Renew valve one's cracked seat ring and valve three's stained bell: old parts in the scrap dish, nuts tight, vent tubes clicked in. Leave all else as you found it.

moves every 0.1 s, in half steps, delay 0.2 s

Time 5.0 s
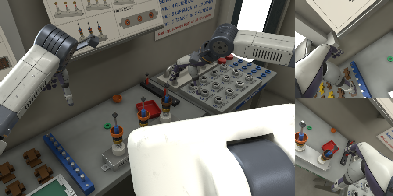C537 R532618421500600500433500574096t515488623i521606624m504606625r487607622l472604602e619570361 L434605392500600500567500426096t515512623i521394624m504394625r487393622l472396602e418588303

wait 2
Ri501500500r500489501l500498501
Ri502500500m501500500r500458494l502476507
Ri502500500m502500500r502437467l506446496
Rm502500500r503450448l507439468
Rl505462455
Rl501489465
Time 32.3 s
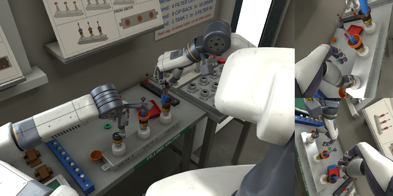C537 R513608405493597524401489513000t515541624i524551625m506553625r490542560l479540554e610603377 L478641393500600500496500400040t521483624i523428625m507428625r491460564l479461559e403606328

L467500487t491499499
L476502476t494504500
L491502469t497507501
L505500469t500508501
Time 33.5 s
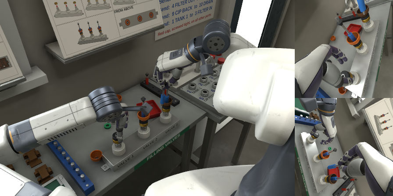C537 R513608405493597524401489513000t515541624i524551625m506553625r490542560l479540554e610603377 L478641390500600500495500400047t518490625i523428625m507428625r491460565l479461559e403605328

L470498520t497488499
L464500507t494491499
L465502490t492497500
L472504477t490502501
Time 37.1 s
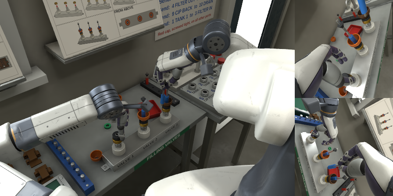C537 R513608405493597524401489513000t515541624i524551625m506553625r490542560l479540554e610603377 L478641391500600500495500400047t521490625i523428625m507428625r491460565l479461559e403605328

L464500507t494489499
L466502492t492495500e481490466
L474502477t490501500
L486502469t490506501
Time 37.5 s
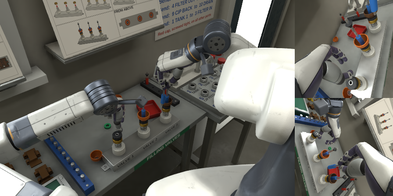C537 R513608406493597524401489513000t515541624i524551625m506553625r490542560l479540554e610603377 L473640394500600500496500400028t523471623i523428625m507428625r491460565l479461559e402605326

L502504466t492511502
L516504472t496514502
L530502480t501515502
L536502493t505513502
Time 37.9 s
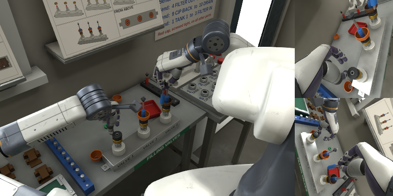C537 R513608405493597524401490513000t515541624i524551625m506553625r490542560l479540554e610603377 L471640388500600500496500400029t507472623i523428625m507428625r491460565l479461559e399604321

L537500505t510508502
L527500521t512501501
L516500531t512494501
L500500535t508489500
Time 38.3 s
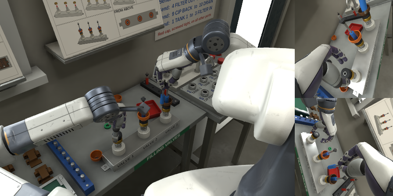C537 R513608405493597524401490513000t515541624i524551625m506553625r490542560l479540554e610603377 L476640388500600500495500400047t509490625i523428625m507428625r491460565l479461559e401605325

L485500532t504485499
L473500521t498484499
L465500509t495487499
L466502492t493493500
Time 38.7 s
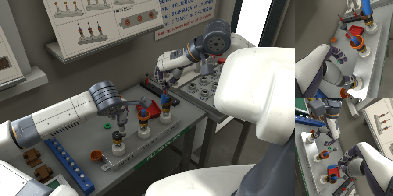C537 R513608405493597524401489513000t515541624i524551625m506553625r490542560l479540554e610603377 L476640394500600500495500400040t526483625i523428625m507428625r491460565l479461559e403605328

L472502477t491499500
L486502469t490504500
L505504467t493509501
L518502471t497511502
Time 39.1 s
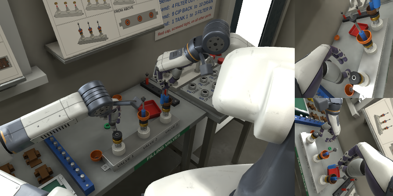C537 R513608405493597524401489513000t515541624i524551625m506553625r490542560l479540554e610603377 L470640392500600500496500400024t517467623i523428625m507428625r491460565l479461559e400605323

L526500477t501511502
L521498481t506507501
L511498482t507499500i500504500m500504500
L502498487t505497500
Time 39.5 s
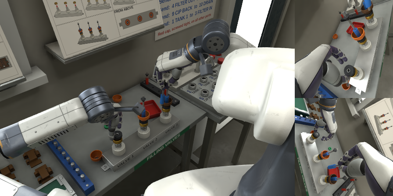C537 R513608405493597524401489513000t515541624i524551625m506553625r490542560l479540554e610603377 L473640386500600500495500400039t510482624i523428625m507428625r491460565l479461559e399605322

L500498492t503499500m500504500
Li500504500m500504500
Lm500504500
Li500504500m500504500
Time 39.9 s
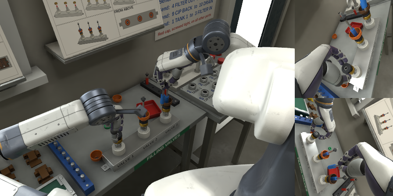C537 R513608405493597524401489513000t515541624i524551625m506553625r490542560l479540554e610603377 L474639384500600500495500400033t515480624i523432625m507432625r491460565l479461559e399604321

Li500504500m500505500
Li500504500m500505500
Lt500499500i500499500m499500500
Lt500494500i500501500m499501499
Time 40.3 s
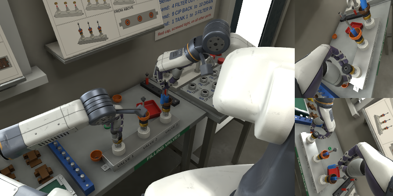C537 R513608405493597524401489513000t515541624i524551625m506553625r490542560l479540554e610603377 L474639384500600500495500400029t515480624i523436625m507437625r491460565l479461559e399604321

Lt501489499i500503499m499504498r499499498l500500498
Lt501486497i499506498m500507497r500500497l501500497
Lr500500497
Lt500487497i499507498m500509497r500500497l501499497
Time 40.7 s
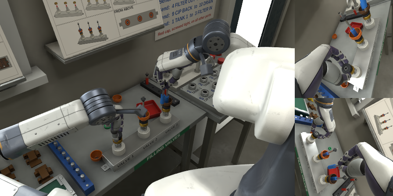C537 R513608405493597524401489513000t515541624i524551625m506553625r490542560l479540554e610603377 L474639384500600500495500400023t516476624i524437625m506437625r490460564l479461558e399604321

L500500500500490500500r500500497
L500498500500458500500r500500497l500500498e518496538
L500498500500424500500r500500497l500500498
L500498500500406500500e553496590
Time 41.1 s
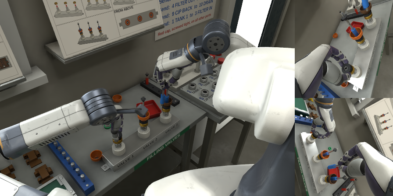C537 R513608405493597524401490513000t515541624i524551625m506553625r490542560l479540554e610603377 L474639384500600500501500400023t516476624i524437625m506438625r490460560l479460555e399604321

L499496498500410500500r500499498l500499498e555478584
L499490498501446502500e537468551
L500484500501480502500e515468523
L500484500r499499499l500499499e506474505
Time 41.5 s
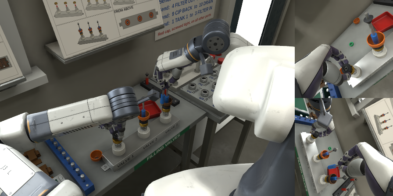C537 R513608406493597524401490513000t515541624i524551625m506553625r490542560l479540554e610603377 L473638384500600501559500420023t515476624i523438625m506438625r491459558l479459552e409601339

L500484500e502480501
Le500492500
L500496500498500501500t501486497i499506499r500499499l500500499
hold
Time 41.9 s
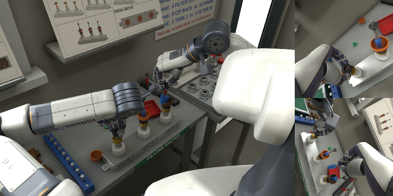C537 R513608405493597524401489513000t515541624i524551625m506553625r490542560l479540554e610603377 L474635384500600501561500420023t515476624i523438625m506438625r490458557l478458551e410597339

hold
L500498500
L500486500e499480498
L496472501500504500500e493466490
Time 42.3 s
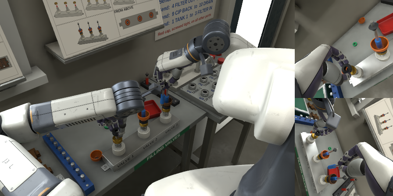C537 R513608405493597524401489513000t515541624i524551625m506553625r490542560l479540554e610603377 L473635384500600500561500421023t515476624i523438625m506438625r490458556l478458551e410597339

L486474509500518500500e480472470
L476490516500532500500
L463516524500550500500
L455536531501564498500
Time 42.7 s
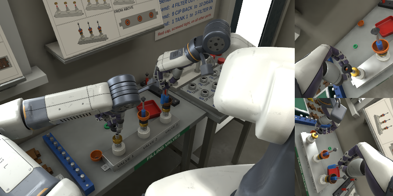C537 R513608405493597524401489513000t515541624i524551625m506553625r490542560l479540554e610603377 L472631385500600500554500416023t515476624i523438625m506438625r490458556l478458551e408592337

L449550532499574498500
L449554532500578500500
L455554531502582499500
L459554529502584499500
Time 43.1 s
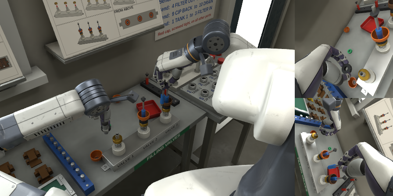C537 R513608405493597524401489513000t515541624i524551625m506553625r490542560l479540554e610603377 L463639391500600499510499401023t515476624i523438625m506438625r490458556l478458551e399597320

L460550527501582498500
L463548524501576498500
L465550523502576499500
L470554524502576499500
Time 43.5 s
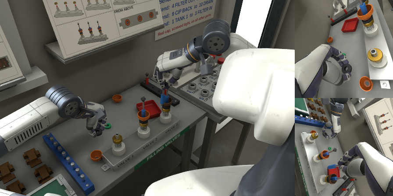C537 R513608405493597524401489513000t515541624i524551625m506553625r490542560l479540554e610603377 L454649397500600499454499411022t515476624i523438625m506438625r490458556l478458551e395601309

L476556518502560499500
L485558511502540499500
L491550505500522500500
L496536501t500488497i499505498m500507497r500499500
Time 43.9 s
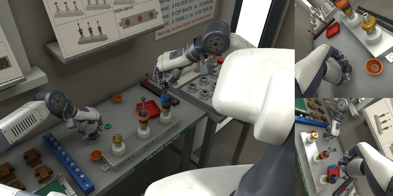C537 R513608405493597524401490513000t515541624i524551625m506553625r490542560l479540554e610603377 L448661401500600500419500441022t515476624i523438625m506438625r490458556l478458551e396605314

L500520500t500495499i500502499m500503499
L500508500t500501500i500499500m500499500r500501500
Lt500503500i500497500m500497500r500501500
Lt500504500i500495500m500495500
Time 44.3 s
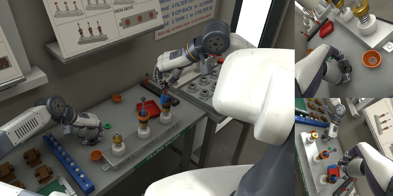C537 R513608405493597524401489513000t515541624i524551625m506553625r490542560l479540554e610603377 L448667402500600499416500446024t515477624i524438625m506438625r490457556l478458551e397608316

Lt500508500i500488500m500487500r500501504l500501503
Lt500504500i500490500m500489500r500501503
Lt500501500r500501507l501502506
Lt500498500m500497500l501501504
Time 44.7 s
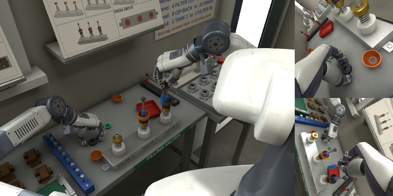C537 R513608405493597524401489513000t515541624i524551625m506553625r490542560l479540554e610603377 L447667402500600500416500446039t515483624i524429625m506429625r490459558l478459552e397608316

Lm500499500l500500503
Lm500501500r500500502l500500502
Lr500500502
Ll501501502
hold
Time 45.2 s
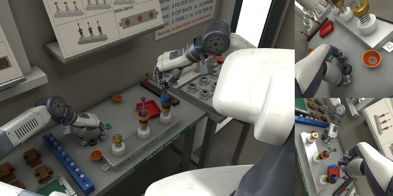C537 R513608405493597524401489513000t515541624i524551625m506553625r490542560l479540554e610603377 L447667402500600500416500446041t515482624i524425625m506425625r490460565l478461558e397608316

L502494499r500500501
L502478499e497484497
L511458496m500499500e497480497
L534442488
L554432477
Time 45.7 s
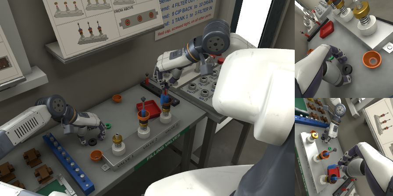C537 R513608405493597524401490513000t515541624i524551625m506553625r490542560l479540554e610603377 L448664402500600500416500446041t515482624i524425625m506425625r490460566l479461559e397606316

L567428465
L569428458
L566430450
L560432450
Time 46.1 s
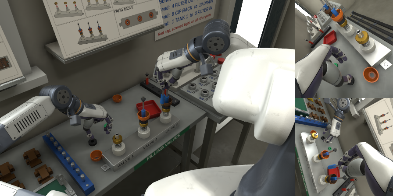C537 R513608405493597524401489513000t515541624i524551625m506553625r490542560l479540554e610603377 L457652397500600500416500446042t515482624i524425625m506424625r490460566l479461559e397603315

L553440454
L541464464
L528504477
L515534487t500495500i500504500m500505500
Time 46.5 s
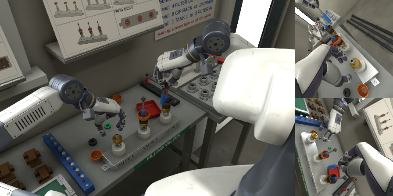C537 R513608405493597524401489513000t515541624i524551625m506553625r490542560l479540554e610603377 L471637386500600500416500446042t515482624i524425625m506424625r490460566l479461559e396599314

L506542494
L501534498i500504500m500505500
L500518500t500496500i500504500m500505500
Li500504500m500505500
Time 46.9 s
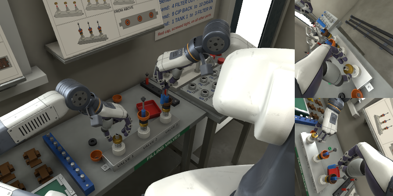C537 R513608405493597524401489513000t515541624i524551625m506553625r490542560l479540554e610603377 L474643384500600500416500446034t515478624i524428625m506429625r490460566l479461559e396601314

Lt500496500i500504500m500505500
Lt499496500i500504500m500505500
Lt499501500i500504500m500499500
Li500504500m500499500
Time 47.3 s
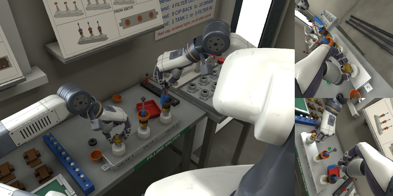C537 R513608405493597524401489513000t515541624i524551625m506553625r490542560l479540554e610603377 L474644384500600500416500446026t516475625i524433625m506433626r490460566l479461559e396601314

Lt500496499i500500499m500503499
Lt501490498i500501499m500505498r500500499l500499499
Lt501491499m500504499r500500497l500500497
L500486500i499502500m500504499e498488499
